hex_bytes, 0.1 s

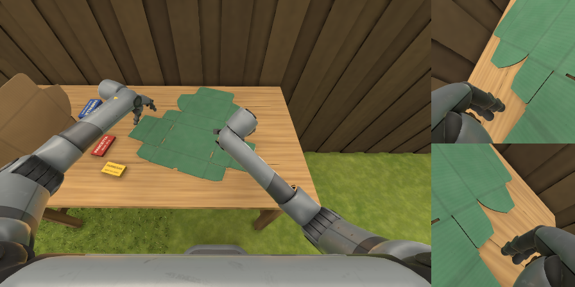R 120 572 429, 19 97 -11, 18 7 98, 96, tips 17 -13 122, 29 106 123, 6 107 125, -18 107 121. L -336 578 584, -22 98 3, -45 -7 -89, 96, tips 17 13 122, 29 -106 123, 6 -107 125, -18 -107 121. Base. Head 0 54. Camera 643, 0 81 59, 100 0 0

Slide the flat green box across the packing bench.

82A8378C88008008000008008008008008008008008008008008008008167C38BB8008008000008008008008008008008008008008008008007FE8007FD800800
